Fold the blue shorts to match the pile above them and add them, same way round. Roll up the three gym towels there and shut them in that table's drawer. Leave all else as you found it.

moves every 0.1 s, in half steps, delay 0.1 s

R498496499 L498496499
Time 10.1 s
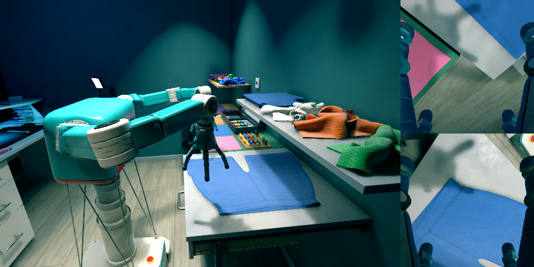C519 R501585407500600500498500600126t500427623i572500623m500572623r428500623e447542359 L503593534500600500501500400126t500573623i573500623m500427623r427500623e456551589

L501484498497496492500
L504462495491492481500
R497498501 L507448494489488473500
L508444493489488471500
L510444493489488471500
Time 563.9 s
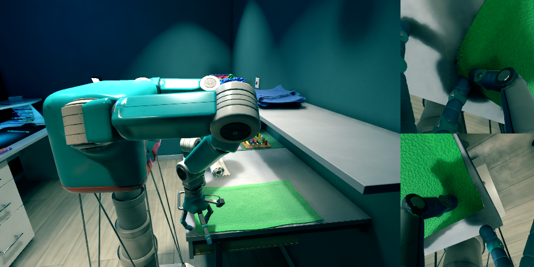C519 R493630390508600501407508465036t500478623i596500609m500527622r406500610e513524347 L490632443506600500596494474000t500512623i576500622m500499624r423500622e510531493

Rm500496500 Lr501500500
R499498502501500498500
hold
hold
R498502499
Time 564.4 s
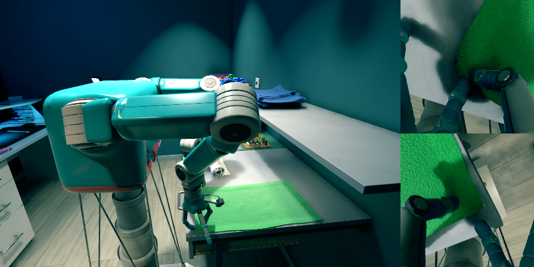C519 R493630390510600501407510465028t500479623i596500609m500521623r406500610e513524347 L490632443506600500596494474000t500512623i575500622m500499624r425500622e510531493

R499508502498500499500
R499510502
R499508502
hold
hold
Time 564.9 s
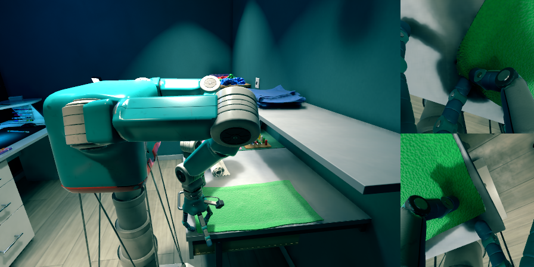C519 R494632390510599500407510465028t500479623i596500609m500521623r406500610e514526348 L490632443506600500596494474000t500512623i575500622m500499624r425500622e510531493

hold
hold
R500500500
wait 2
R500502500
Rm500501501
Rm500501501
Rt500500501
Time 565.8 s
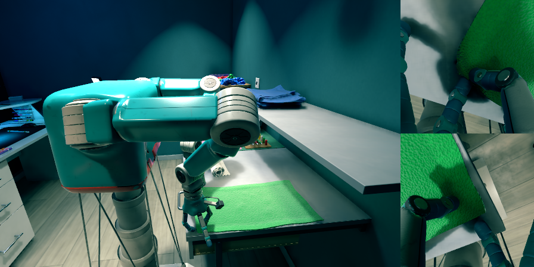C519 R493632390510600501407509465027t500479623i596500609m500520623r406500610e514527348 L490632443506600500596494474000t500512623i575500622m500499624r425500622e510531493

R500500500500500500500
hold
Rm500502501
Rt500499500
R500502500t500505500m500497501
Rt500506499m500496500
Rt500506499m500495500
Rt500506500m500495500
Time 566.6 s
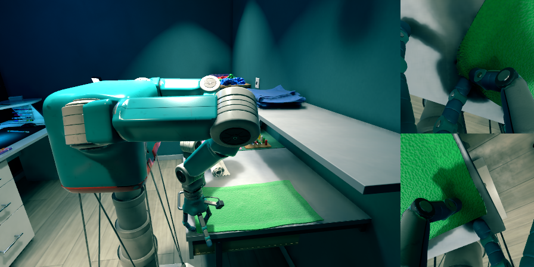C519 R494632390510600501407509465021t500484623i596500609m500518623r405500610e514526348 L490632443506600500596494474000t500512623i575500622m500499624r425500622e510531493

Rm500496500
Rt500505500m500496500
Rt500500499m500495500
Rm500495500
Rm500494500
Rm500494500
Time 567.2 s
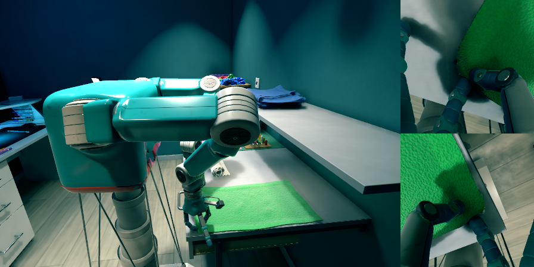C519 R494632390510599501407510465012t500487623i596500609m500512624r405500610e514526348 L490632443506600500596494474000t500512623i575500622m500499624r425500622e510531493

Rm500494500
Rm500494499
Rm500492501
Rm500493501
Rm500493500
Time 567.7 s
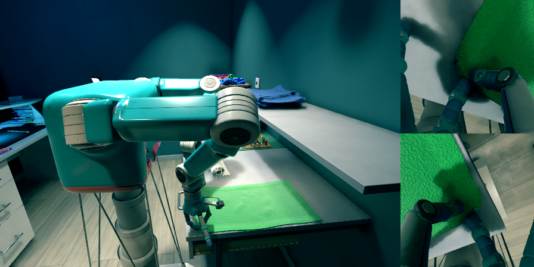C519 R493632390510600501407509465006t500486623i596500609m500505624r405500610e514526348 L490632443506600500596494474000t500512623i575500622m500499624r425500622e510531493

R500502500t500512494i499500501m500484487r500500499
Rt500523486i496500503m500471472r502500502
Rt500529479i494500505m500464459r505500504
Ri495500504r505500504
R498502499i495500504m500463460r505500504
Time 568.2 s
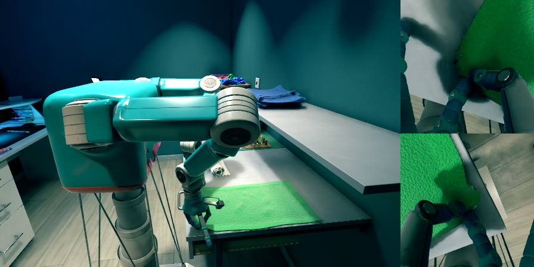C519 R494632390510599501407510465000t500488622i593500611m500501624r408500612e514526348 L490632443506600500596495474000t500512623i575500622m500499624r425500622e510531493

Ri495500504r505500504
Ri494500504
Ri494500504
Ri496500502
Ri496500502
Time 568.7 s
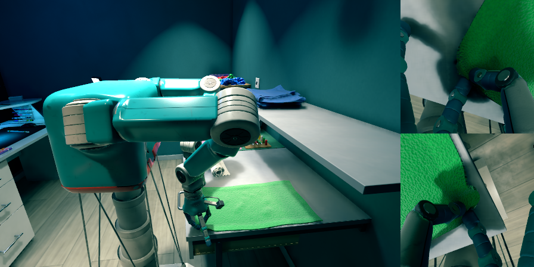C519 R494632390510599501407510465000t500488622i585500617m500501624r414500617e514527348 L490632443506600500596494474000t500512623i575500622m500499624r425500622e510531493

R498502499i496500502
Ri495500502
Ri496500502
Ri496500502
hold
Ri498500501
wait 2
R501496498499500506500 L499496502501498503500
R501490498499502511500 L501490503500494504500
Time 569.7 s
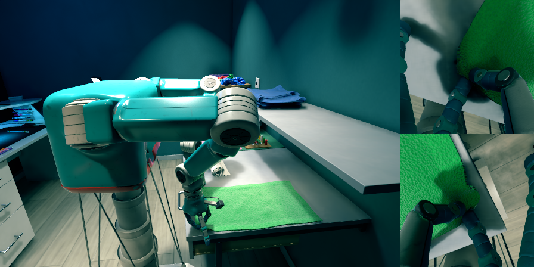C519 R494632390510599501407510465000t500488622i576500622m500501624r415500617e514527348 L490632443506600500596494474000t500512623i575500622m500499624r425500622e510531493

R501486498499504511500 L504486502500494504500
R502484496499502513500 L504484502501494507500
R506484496497502516500 L508484502500496513500
R512484499497502521500e496478498 L513486501499498522500
R515486500498500523500e497490483 L514488502498500523500t500473479
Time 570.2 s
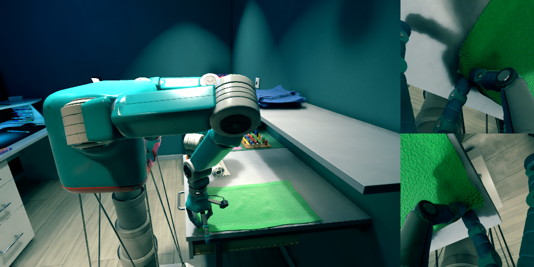C519 R494629390498600500406498466000t500488622i576500622m500501624r415500617e513520349 L491629444498600500598502478000t500512623i575500622m500498624r425500622e510528496

R516488499499500526500e497500483 L517488501498500523500
R518490500499500526500e498512481 L520490500499500526500
R520494500498500528500e499522478 L521494503498500528500
R520496500498500528500 L522494501498500528500
R520496500498500528500 L522496501499500526500
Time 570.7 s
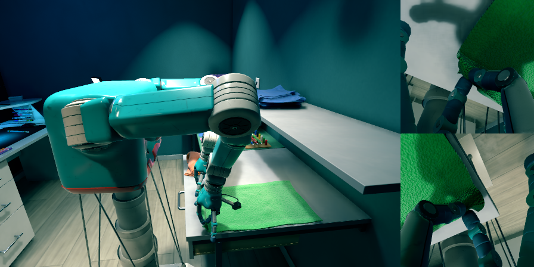C519 R499627390474597498409475467000t500489622i576500622m500502624r415500617e512521344 L496627444474596498594525478000t500511622i575500622m500498624r425500622e510532503

R522498501498500528500 L521500503499500526500
R522502501499500526500 L522504501499500526500
R522504501499498526500 L522504501498502528500
R522504499498498528500 L523504502498502528500
R527510499496500531500t500525481 L528510502499500530500
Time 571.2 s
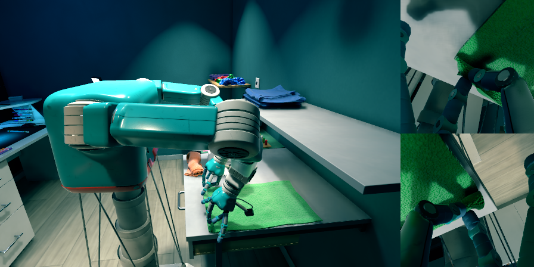C519 R505627390450587497419452467000t500489622i576500622m500502624r415500617e513532342 L501627444449586497584549478000t500511622i575500622m500498625r425500622e509542504

R530512501496500531500e500558538 L530514501499500530500
R520508500500500520500e500536529 L518508500498500519500
hold
L497498501
L499500502
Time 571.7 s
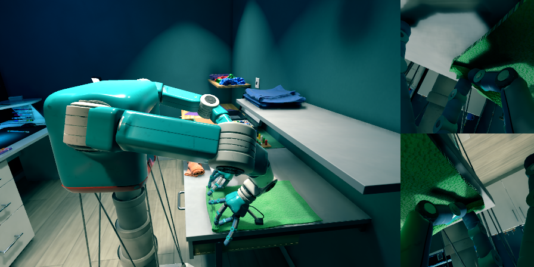C519 R510629390433574496431436467000t500489621i576500622m500502624r415500617e513543348 L507629444433574496573565476000t500511622i575500622m500498625r425500622e507552498

hold
hold
hold
R500494500500502491500t500523483i501500500m500464463 L500496500502500490500t500475482i501500500m500538462r499500500
R503492499500502480500t500514491i508500496m500479480r496500497 L504494502503500479500t500485490i508500496m500523479r492500496
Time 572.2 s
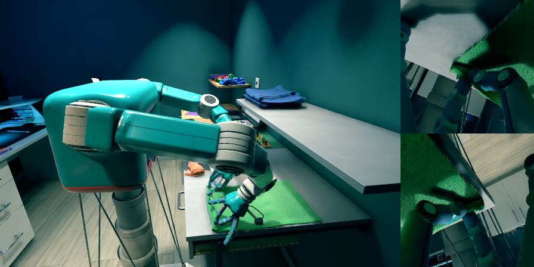C519 R510629390434575496430436468000t500489621i576500622m500502624r415500617e513543348 L507629444434575496573564477000t500511622i575500622m500498625r425500622e507552498

R505492498501500474500t500499499i512500493m500504495r495500496 L504494502501498474500t500501499i514500492m500496495r486500492
R504494500501500474500t500491502i517500489m500517499r491500492 L504494502501498474500t500509501m500483498
R505496498501500470500t500488503i513500490m500518499r491500493 L506494501503500470500t500512502i511500492m500482498r489500492
R507496499502500468500i509500493m500515502e501454494 L507494499504500469500i509500493m500483501r491500493
R506494501503500466500t500497501m500507502 L507494499503500466500t500503501m500493501
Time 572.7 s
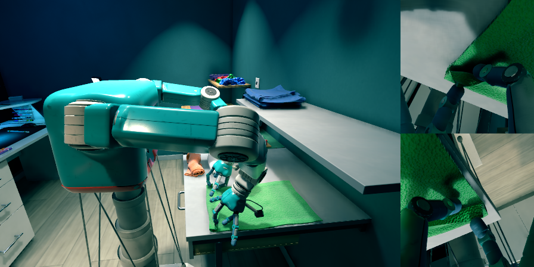C519 R512629390455589497416457468022t500481623i593500611m500517622r405500610e513534343 L509629444455589498587543478023t500519623i590500613m500483622r409500613e509543502

R506494501501500465500m500502501 L506494501501500465500i504500497r496500497
R507492499503500466500 L505492498502500468500t500499500m500501501
R505492498502500468500 L505492498502500468500i501500499e502450481
R504492500502500468500 L504490500502500468500e501452478
R502490501502500468500e498466514 L503488499502500468500
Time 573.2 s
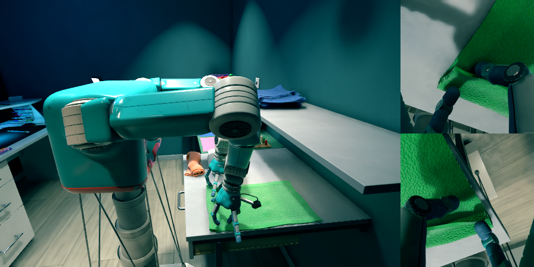C519 R515627390486599498407486467028t500479623i596500608m500521623r403500608e513521344 L512628444486599499597514479028t500520623i596500609m500479623r404500609e510531501

R496478500503500470500e495472497 L496480500503500470500
R490468498503500470500e493476486 L489468499503500470500
R472478498501500474500e497498479 L471476500503500475500
R457490502500502480500e500520485 L455490501502500481500
R451498501501502483500e503522493 L449498500500500485500
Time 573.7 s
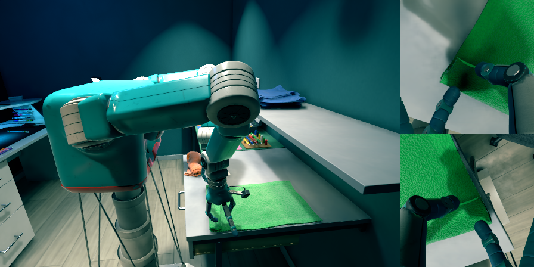C519 R512623390512599500406511467028t500479623i596500608m500521623r403500608e512515344 L509623445512599501597488479028t500520623i596500608m500479623r404500609e509519495

R455498501502500486500e503526499 L452498499500500487500
R471496502502500490500e503514499 L471498500500498491500
Re501504503 L489498499
L498498499500500500500
hold
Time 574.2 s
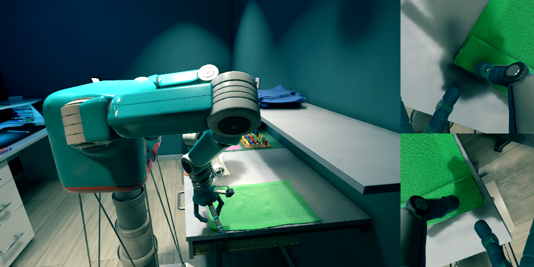C519 R504623390521598502408520467028t500479623i596500608m500521623r403500608e512519343 L501623444520598501596480479028t500520623i596500608m500479623r404500609e509519491

R500500500t500499500m500501500 L500498500t500501500m500499500
R499506502499502502500 L502506501500504500500
R498514504498502504500 L506514501501506503500
R498516504498502504500 L509516500501508503500
R499518502498504504500 L509516500501508503500
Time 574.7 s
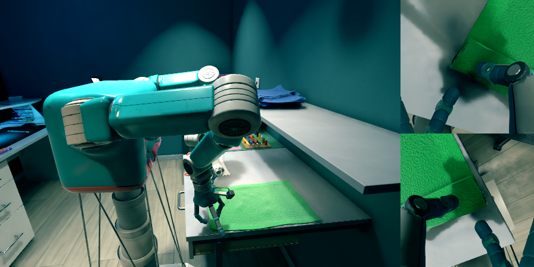C519 R504625391519598501407518468030t500479623i596500608m500521623r403500608e513520344 L502625444519598501595482476029t500521623i596500608m500479623r404500609e509520491

R499518502 L507516499500504504500
R502518501501500503500 L504518500
R504520500500500504500 L504518500498500504500e502516496
R503518499500500504500 L503516499500500504500e501512498
R500510500 L502510501e501506498
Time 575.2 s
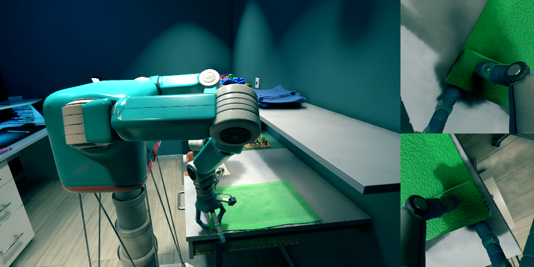C519 R505631391515599500406515470030t500479623i596500608m500522623r403500608e513525345 L504631444516599500595485473030t500521623i596500608m500479623r404500609e509524491

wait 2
R500500500 Lm500499500
Rt500504500m500497501 Lt500496500m500504500
Rt500505500m500496500 Lt500495500m500505500
Rt500505500m500496500 Lt500495500
Rt500506500m500495500 Lt500495500m500505500
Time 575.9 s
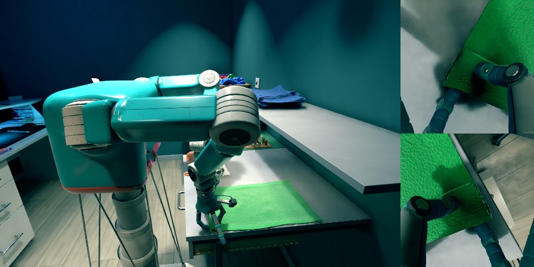C519 R505632391515599500406514470025t500481623i596500608m500519623r403500608e513526345 L504632444515599501595486473024t500519623i596500608m500481623r404500609e509525490

R496500498499500502500t500506500m500495500 Lt500495500m500505500
R496500498t500501499m500495500 L497500501t500494500m500505500
Rm500495500 L497502501t500499499m500506499
R496502498m500495500 Lm500506499
Rm500494500 Lm500506499
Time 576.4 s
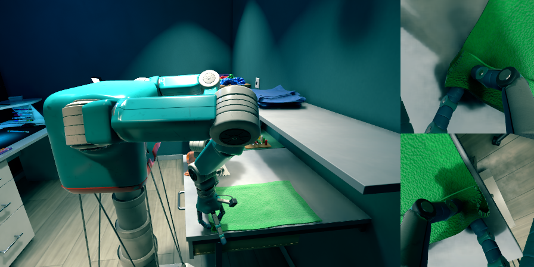C519 R506632391515599500406514469016t500484623i596500608m500513623r403500608e513525345 L505632444515599500595485473015t500515624i596500608m500487624r404500609e509525490

R498502499m500494499 Lm500506500
Rt500500501m500493499 Lm500506499
Rm500493499 Lm500507499
Rm500492501 Lt500499500m500508501
Rm500491501 Lm500508501
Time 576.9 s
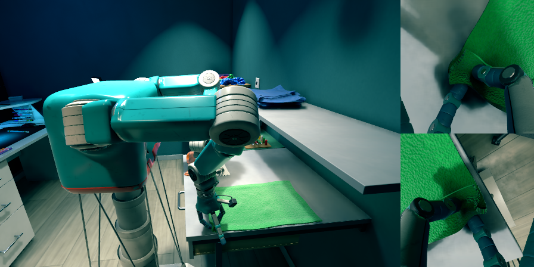C519 R505632391515599500406514469012t500482624i596500608m500508624r403500608e513526345 L504632444515599501595485473012t500517623i596500608m500492624r404500609e509525490

R501502498t500503499m500491499 Lt500497499m500508499
R503502499t500515493i499500501m500480486r502500501 Lt500486493i498500502m500519485r502500502
Rt500526485i496500503m500466470r504500504 L502502501t500475485i496500503m500532469r504500504
Rt500531478i494500505m500462457r505500504 Lt500471479i495500504m500536457r505500504
Rt500528479i495500504m500462459r505500504 Lt500474481i495500504m500536460r506500505
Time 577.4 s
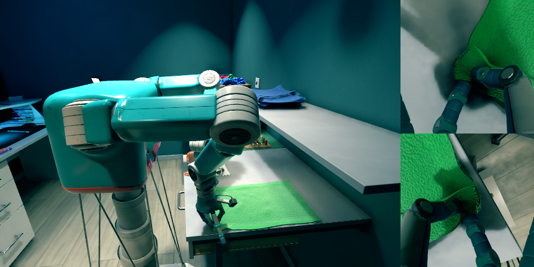C519 R505632391514599500406514469003t500485623i595500610m500501624r405500610e513525345 L504632444515599501595486473001t500513622i595500610m500498624r405500610e509525490

Ri495500504r505500504 L499500502i495500504r505500504
Rt500527480i495500504r505500504 Li495500504r505500504
Ri494500504r506500504 L499500502i494500504r505500503
R499502497i495500504r506500504 L499502502i494500504
Rr506500504 Li494500503r502500501
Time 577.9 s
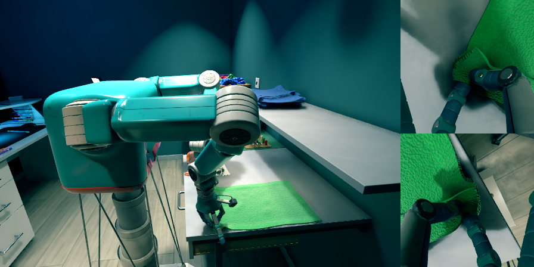C519 R505632391514599500406514469002t500486622i587500616m500501624r413500616e513525345 L504632444515599500595486473000t500512621i587500616m500498623r413500616e509525490

Ri497500502r506500503 Li494500503m500536461r505500503
Ri498500501r504500502 Li494500503r506500503
Ri499500500 Li495500502
Ri499500500r503500502 Li496500502r503500502
Ri498500501 Li497500502r504500502
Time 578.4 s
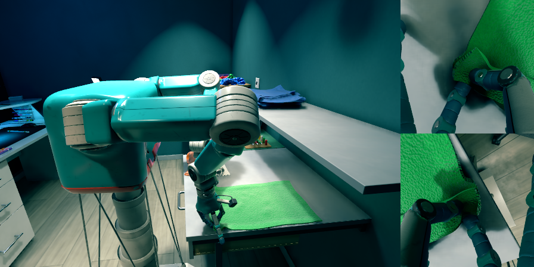C519 R505632391514599500406514469002t500486622i582500619m500501624r420500620e513526345 L504632444515599500595485473000t500512621i578500620m500498623r421500620e509525490

R498500499i496500502 L499500502r503500501
R496494498i496500502r500500499 L494494504500498500500r501500500
R494488499r499500499 L487486505r501500500
R491484500501500498500i497500501r500500499 L485482504500496500500
R488482501r502500501 L485482504500496500500
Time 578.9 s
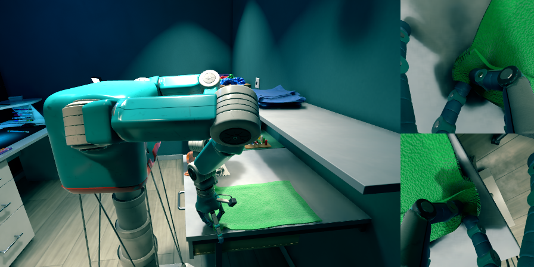C519 R505631391514599500406514470002t500486622i578500621m500501624r423500621e513525345 L503631445515599500595486474000t500512621i575500622m500498623r424500621e509524491

R484490501i498500501 L483490503
R482498500 L482498500499500502500
R480500500499498502500 L478500499
R480498500498498504500 L480498500501500503500
R490494498498500508500 L491494500500500509500
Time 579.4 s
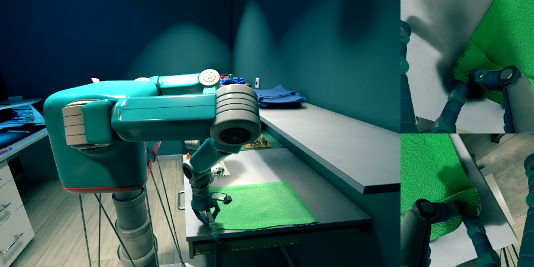C519 R501629392515599500406514469002t500486622i576500622m500501624r424500622e513525345 L499629445514599500596486476000t500512621i575500622m500498623r425500622e509524492

R503488499499500513500 L502488501499500513500e498482504
R509484500500500513500 L511482501500498513500e498478508
R511484501500500515500 L513482501500498515500e499484513
R514486498499500522500 L515486500499500522500e500496520
R521486499498500528500 L520488500499500526500
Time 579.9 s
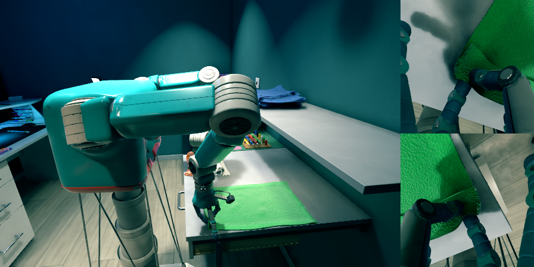C519 R501627391503600500405503469002t500486622i576500622m500501624r424500622e513520346 L499627445503600500597497476000t500512621i575500622m500498623r425500622e509520493

R522490499499500530500 L522490499499500530500
R523490502499500530500 L522492499499500530500
R522494501499500530500 L522494501499500530500
R521496499499500530500 L522496501497500530500
R521498499499500530500 L522498501497500530500t500476483
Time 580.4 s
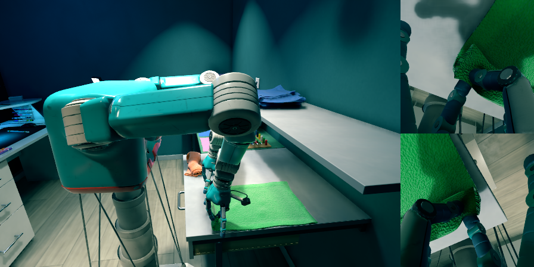C519 R507625392476597499408477469001t500487622i576500622m500501624r424500622e512521343 L504624445475597499594524476000t500511621i575500622m500498623r425500622e510527501

R522498501499500530500t500526481e504540506 L522500501500502529500
R522502501498498528500e504538515 L522504501501502527500
R522506499500498524500 L522506499499500526500
R521508499500500524500 L522508499499500526500
R522508499498500523500 L524510500500500524500
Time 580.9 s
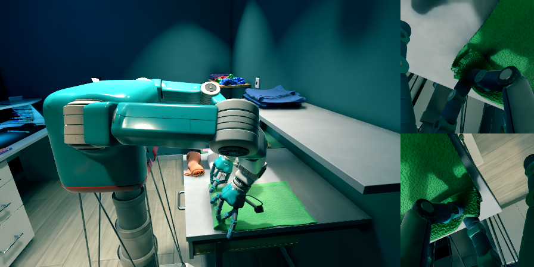C519 R513625391451587498418452469001t500487622i576500622m500502624r424500622e513532344 L510625445450587498584548476000t500511621i575500622m500498624r425500622e509540501

R524512500497500525500 L526514501500500524500
R526516501497500525500 L526516501498500523500
R516510499500500515500 L515508500500500515500
hold
hold
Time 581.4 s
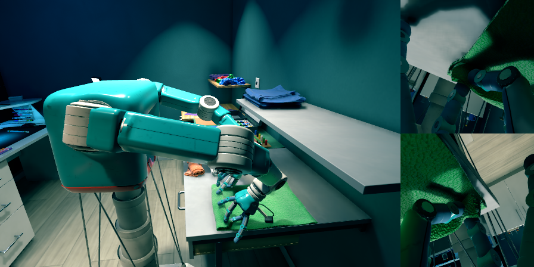C519 R519629391433574497430435470001t500487621i576500622m500502625r424500622e513546352 L516628445432574497572565475000t500511621i575500622m500498624r425500622e506553490

hold
R502496501501500489500t500525482m500462460 L504498502501500487500m500536461
R502494501501500478500t500518489i505500497m500473474r495500497 L504496502500498476500t500484490i505500497m500526475r495500498
R500494500501502474500t500502497i512500493m500498492r488500494 L502494501500498471500t500500498i512500494m500501493r488500494
R502494501501502474500t500490502i515500491m500519499r485500491 L502496501502500472500t500512502i515500491m500481499r483500489
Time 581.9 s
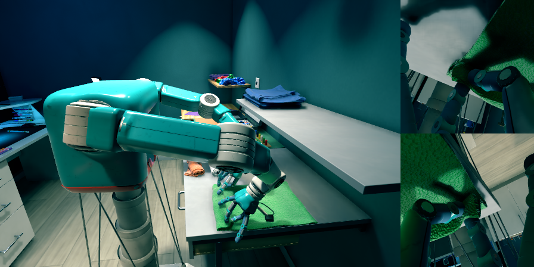C519 R519628392439579498425441469001t500487621i576500622m500502625r424500622e513543349 L517628445439579497577559475000t500511621i576500622m500497624r424500621e507549493

R505496498500500471500t500487503i515500490m500521499r487500492 L504496500503500470500t500515504i513500492m500479500r486500490
R505494498500500467500t500487503i511500492m500522500 L504494500502500468500t500513504m500479502r490500492
R503494499501500465500t500495501m500511501 L503494499500500467500t500505501i505500496m500490501r494500495
R502494501503500466500t500499500m500503501r495500496 L503494499500500467500t500501500m500497501
R502494501502500468500t500501500e499454497 L503492499502500468500t500499499i503500497
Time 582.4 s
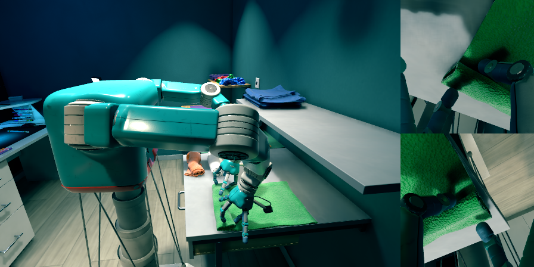C519 R521628391465593498411466470037t500475623i596500609m500525622r408500612e513532343 L519628445465594499591534476036t500525624i591500613m500476623r405500610e509538499

R503492499502500468500t500501500 L503490499502500468500t500499500i503500497m500501500e501446494
R502490501502500468500t500501500 L502490501502500468500i503500497
R502488501502500468500 L500488500502500468500i504500496
R496478500499500469500 L494478499502500468500
R487464499501500470500e493456506 L489464499501500470500
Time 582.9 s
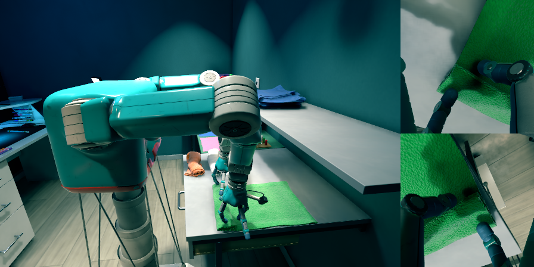C519 R523627392495600500405495469035t500476623i596500608m500524623r404500609e513520345 L521627445495600500597504476035t500524623i592500612m500476623r404500608e510524497

R470472499501500474500e494480489 L471472500500500476500
R454488499500500480500e499502488 L453488500500500482500
R452498499500500485500 L447498500500498485500
R453498502500500485500 L452498499502498486500
R469498501501502489500 L469498501500500491500e497498483
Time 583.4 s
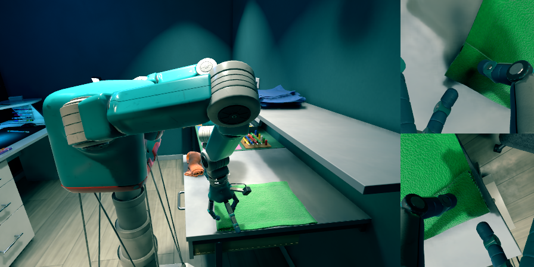C519 R515622391517599500406516469035t500476623i596500608m500524623r404500609e512515344 L513622445518598500596483476035t500524623i592500612m500476623r404500608e507512489

L489496499499500497500e498496495
R500496500500500500500
hold
R500498500t500498500m500502500 L500498500t500502500m500498500
R502506501501500498500 L503506499501502498500
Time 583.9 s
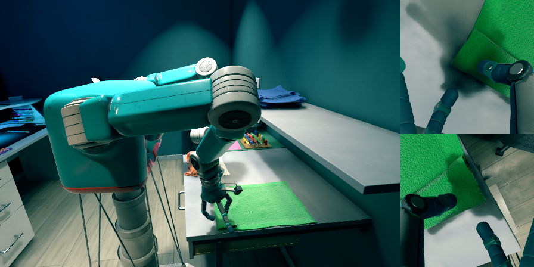C519 R511622392521598501407520469035t500476623i596500608m500524623r404500609e512517344 L509622445521598500595479476035t500524623i592500612m500476623r404500608e507511487

R504514500m500501500 L508514497
R506518501501500498500 L512518497502504496500
R506518501 L512518499
R504518500 L507518499500502500500
R504520500499500502500 L504520500498500504500
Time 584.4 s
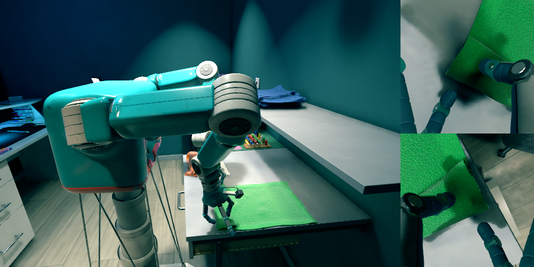C519 R513626392522597501407521469038t500474623i596500608m500526623r404500609e513520344 L512626445523597501594478474038t500526623i592500612m500474623r404500608e508515486

R504522500500500504500 L504520500500500504500
R504520500 L504518500500500504500e501514489
R503510499499500502500 L503510499e500508491
R500502500 Le501506503
hold
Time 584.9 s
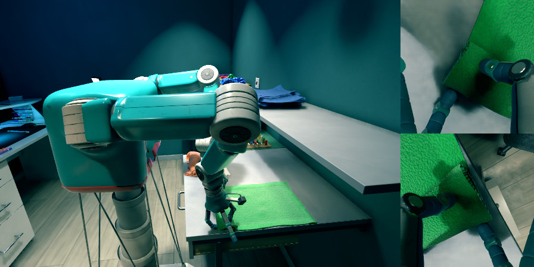C519 R514631392520598501407519469037t500475623i596500608m500525623r404500609e513524345 L513631444520598500595481474039t500526623i592500612m500474623r404500608e508519485

Rm500501500
hold
Rt500504500m500496500 Lt500495500m500504500
L498500499t500494500m500505500
R498500499t500505500m500496500 L498502499t500494500
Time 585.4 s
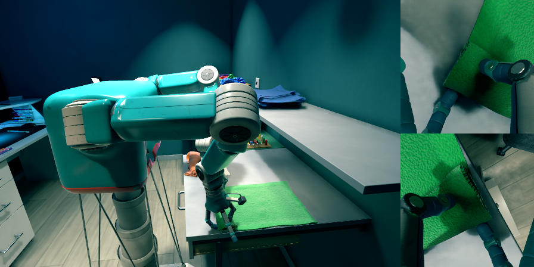C519 R514631392520598501407519469034t500476623i596500608m500523623r404500609e513524345 L513631444520598500595481474035t500524624i592500612m500476623r404500608e508519486

R498502499t500505500m500495500 Lt500494499m500505500
Rt500505500 Lt500493499m500505500
Rt500506500m500496501 Lm500505500
Rt500506499m500496500 L499502502t500494500m500505500
R498502499t500501499m500495500 Lt500498500m500505500
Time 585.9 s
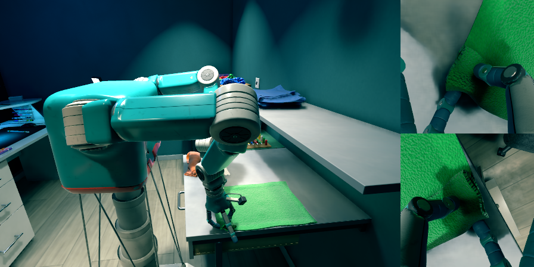C519 R514631392520598501407519469023t500481624i596500608m500517623r404500609e513524345 L513631444520598500595480474023t500518624i592500612m500482623r404500608e508520486

Rm500495500 Lt500500499m500506500
Rm500495500 Lt500500499m500506499
Rm500495500 Lm500507499
Rm500495500 Lm500507499
Rm500495500 Lt500499500m500507499
